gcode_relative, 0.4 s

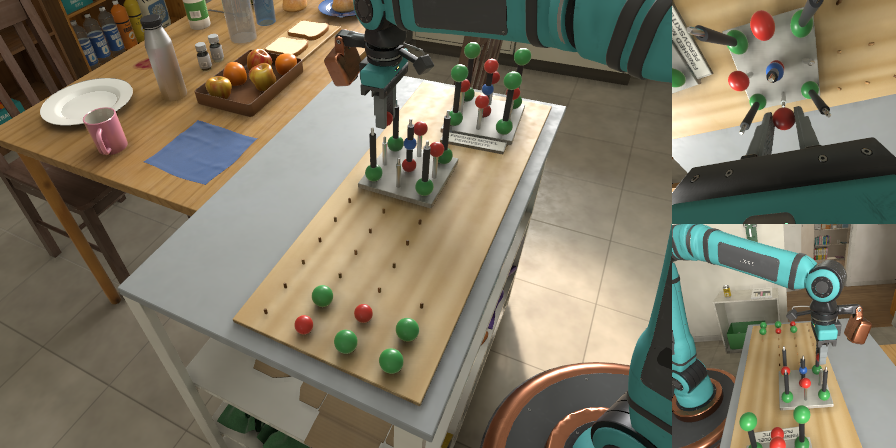R 647 -284 140, 0 0 -100, 0 100 0, 28. Camera 288 502 689, 39 -61 -69, -88 -47 -7

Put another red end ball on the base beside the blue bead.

G91 G1 X0.0 Y0.3 Z-11.1 A0.0 B0.0 C0.0 S18.0
